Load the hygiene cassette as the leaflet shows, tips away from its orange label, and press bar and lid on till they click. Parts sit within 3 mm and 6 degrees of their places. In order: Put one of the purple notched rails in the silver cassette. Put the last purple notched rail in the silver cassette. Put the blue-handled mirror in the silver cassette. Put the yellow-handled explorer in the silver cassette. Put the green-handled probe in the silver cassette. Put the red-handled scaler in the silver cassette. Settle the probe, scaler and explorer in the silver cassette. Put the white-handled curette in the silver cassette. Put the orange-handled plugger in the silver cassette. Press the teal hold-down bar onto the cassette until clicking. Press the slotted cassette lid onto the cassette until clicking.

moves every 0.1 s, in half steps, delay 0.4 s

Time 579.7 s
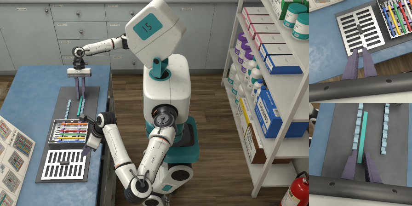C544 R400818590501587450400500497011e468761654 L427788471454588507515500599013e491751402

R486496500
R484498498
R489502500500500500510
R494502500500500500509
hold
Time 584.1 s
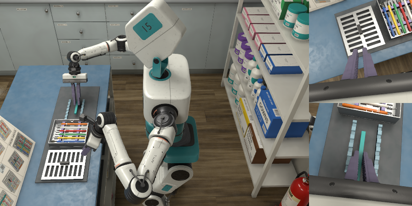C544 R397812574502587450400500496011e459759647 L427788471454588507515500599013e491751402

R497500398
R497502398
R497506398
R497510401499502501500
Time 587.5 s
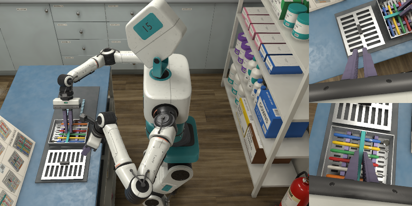C544 R396812521501586450400500498011e442760614 L427787471454588507515500599013e491751402

R499520501
R499510501
R499502499
R499496499
hold
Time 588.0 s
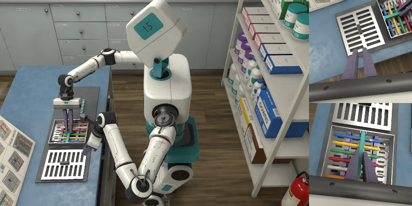C544 R396813521501586449400500498011e442761614 L427787471454588507515500599013e491751402

R499494499
hold
R500496500
hold
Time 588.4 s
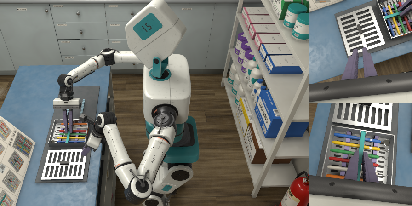C544 R396813521501586450400500498011e442760614 L427788471454588507515500599013e491751402

R500500500
hold
hold
hold
R500500500500500500500
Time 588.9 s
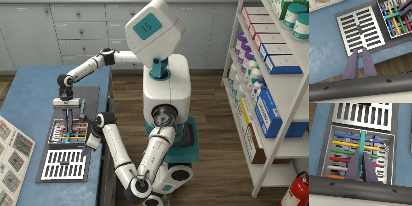C544 R396813521501587450400500498011e442760614 L427788471454588507515500599013e491751402

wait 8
R500500500500500500510
R500500500500500500507
hold
hold
hold
hold
R500488500 L490504501500498500515
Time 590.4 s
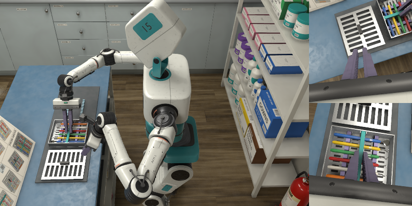C544 R396813521501586449400500498011e442760614 L427788471454588507515500599013e491751402

R501462501 L469514505500494503500
R507448519501510499500 L446528510500490503500
R520454553503528500500 L426542515500486503500
R529466580501540501500 L420554517500484503500
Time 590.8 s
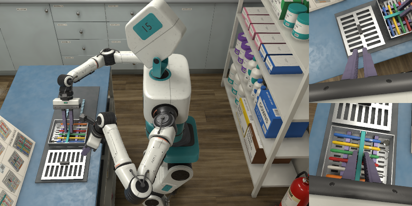C544 R396813521501586449400500498018e442760614 L427788471454588507515500599013e491751402

R535474593500546500500 L425564516500484503500
R538480596500548497500 L437562512500486506500
R537482597502550496500 L455546507500490506500
R537482597503552497500 L472528505500494503500
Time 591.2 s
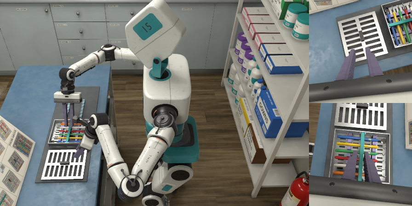C544 R399803529493587451401499512018e446755627 L414795473452588503507500600028e479757409

R538482599501552499500
R537482600500550497500
R538480602502550496500
R538480602503552497500 L500500500
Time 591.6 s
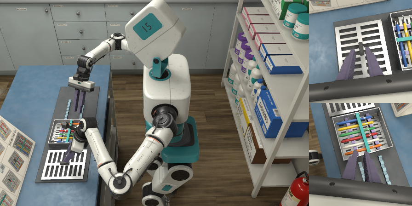C544 R407798550476587457412500548018e458751647 L401807476450587499498500600028e472763414

R538480602503554497500
R538480602501552499500
R537482600501552499500
R531484589502546496500
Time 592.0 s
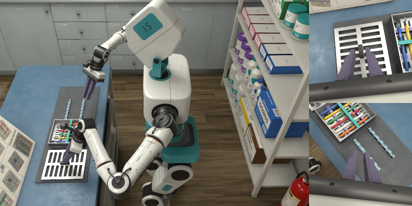C544 R415794569464587467433500574018e470749658 L401808476450587499497500600028e472763414

R523488566502534496500
R513492540501520499500
R505498517501508499500
hold
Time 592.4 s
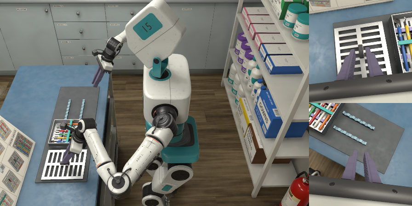C544 R423789591454587484467500595018e487747668 L401808476450587499497500600028e472763414

hold
R500500500
L497506500
L489518500
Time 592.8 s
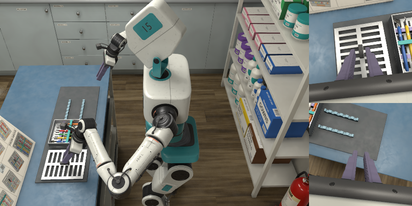C544 R427788601453588492484500599018e493746670 L401808476450587499497500600028e472763414

L484526501
L486528500
L490526498
L494520500
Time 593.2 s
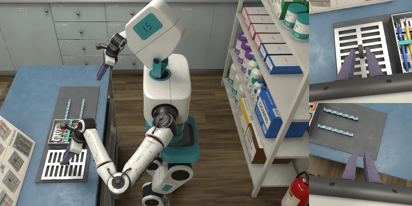C544 R427788601454588493484500599018e493746670 L401808476450587499497500600028e472763414

L500514500
hold
L500502500
hold
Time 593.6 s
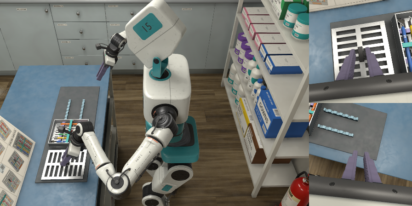C544 R427788601454588493484500599018e493746670 L397814476450587499497500600028e472766415

L500500500500500500472
hold
hold
hold
hold
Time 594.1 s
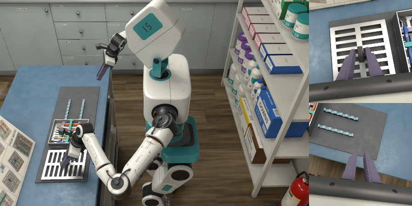C544 R427788601454588493484500599018e493746670 L397816476450587499497500600028e472767415

hold
L500490500
L500470500
L498450504e489478502
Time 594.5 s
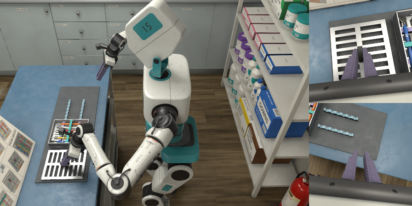C544 R427788601454588493484500599018e493746670 L398816476450587498497500600013e472767415

L501438516e478474509
L505444537e467480520
L505468567
L506490588
L507500595
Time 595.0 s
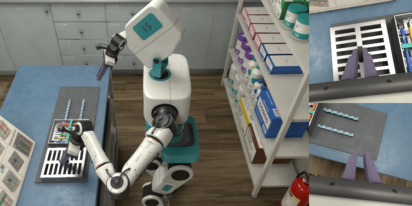C544 R427788601454588493484500599018e493746670 L397808477450587499497500600013e470763416

L507500595
L507502595501502501500
L508506594
L506508588
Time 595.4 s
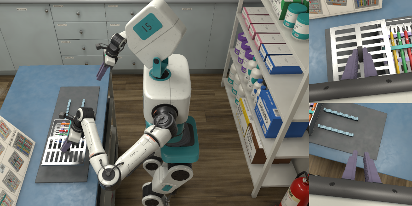C544 R427788601454588493484500599018e493746670 L399803492450587498497500600013e458763428

L506508577
L505506555
L503504533
L501500513
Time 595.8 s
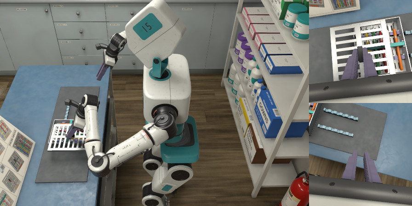C544 R427788601454588493484500599018e493746670 L400803510450587499498500600013e450764440

hold
hold
L482502495503500503500
L466504493505500506500
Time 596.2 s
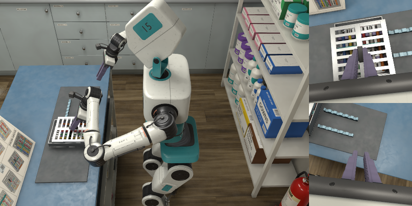C544 R427788601454588493484500599018e493746670 L402805523450586499498500600013e445765452

L470506495
L480506499503500503500
L487504504
L493502504500500500500
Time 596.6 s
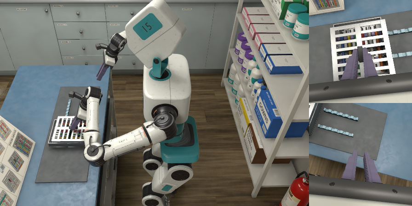C544 R427788601454588493484500599018e493746670 L400805523449586500498499600013e445766451

L497502503497500497500
L499504501497500497500
L499506501497500497500
L499506501496500498500
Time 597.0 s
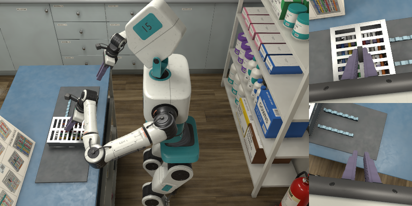C544 R427788601454588493484500599018e493746670 L395807523447585502498497600013e446766451

L500504500497500500500
hold
hold
hold
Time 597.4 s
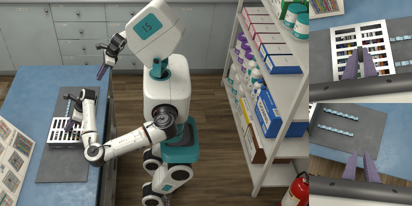C544 R427788601454588493484500599018e493746670 L394808523450586500498499600013e445766452

L500506500
L500512500
L500514500
L500520500
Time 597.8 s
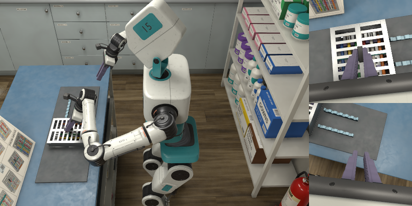C544 R427788601454588493484500599018e493746670 L394808523450587499498500600013e445766453

L500526500
L500530500
L500530500
L500528500
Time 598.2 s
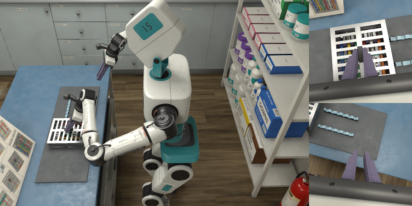C544 R427787601454588493484500599018e493746670 L394809523450586499498500600013e445767453

L500520500
L500510500
L500502500
L500494500
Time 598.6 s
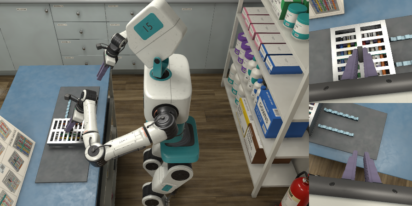C544 R427787601453588493484500599018e493746670 L395809523448585499498500600013e445767452

hold
hold
L500494500
hold
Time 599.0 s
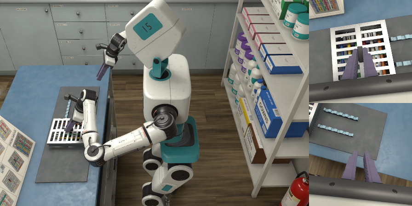C544 R427788601454588493484500599018e493746670 L395809523449586499498500600013e445767452

L500498500
hold
hold
hold
L500500500500500500513
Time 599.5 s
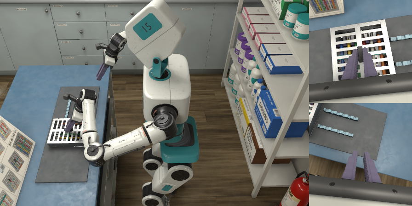C544 R427788601454588493484500599018e493746670 L394809523450587499498500600013e445767453

hold
hold
hold
L503500500
L503486500500500497500
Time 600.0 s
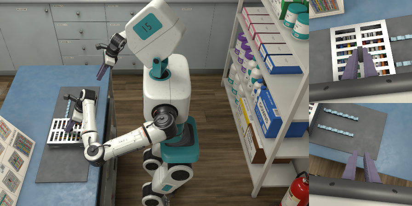C544 R427788601454588493484500599018e493746670 L394809523449586499498500600013e445767453

L503466500500500497534
L514450500
L528438501e492460500
L534436501e492440494
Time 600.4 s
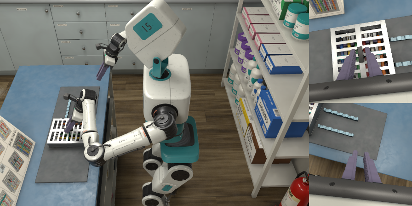C544 R427788601454588493484500599018e493746670 L394809523449586499498500600026e445766453

L534438501e495428489
L527452499e497434494
Re499500499 L517468501e500450494
L510486502e502470493
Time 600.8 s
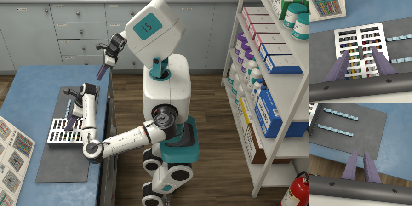C544 R427788601454588493484500599018e493746670 L398798523450587499498500600060e444761453

Le500490500
L500500500
hold
hold
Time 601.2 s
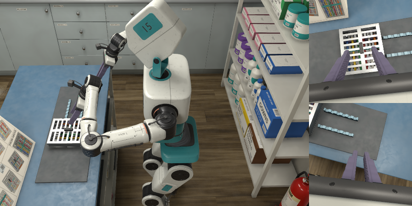C544 R427788601454588493484500599018e493746670 L404787523450587499498500600060e443746451

hold
hold
hold
hold
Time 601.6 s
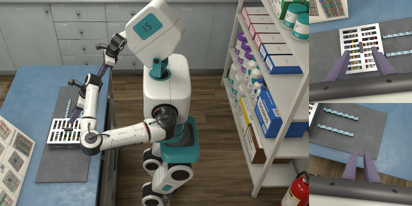C544 R427788601454588493484500599018e493746670 L404787523450587499498500600060e443746451

hold
hold
hold
hold
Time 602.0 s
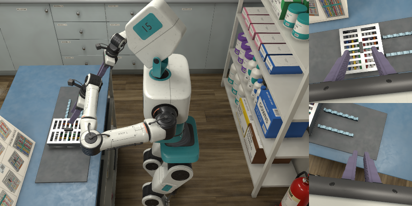C544 R427788601454588493484500599018e493746670 L404787523450587499498500600060e443746451

hold
hold
hold
hold
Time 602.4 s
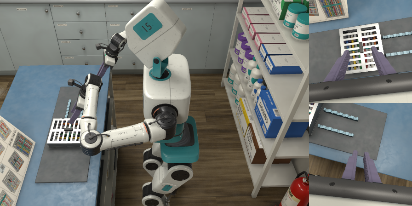C544 R427788601454588493484500599018e493746670 L404787523450587499498500600060e443746451

done
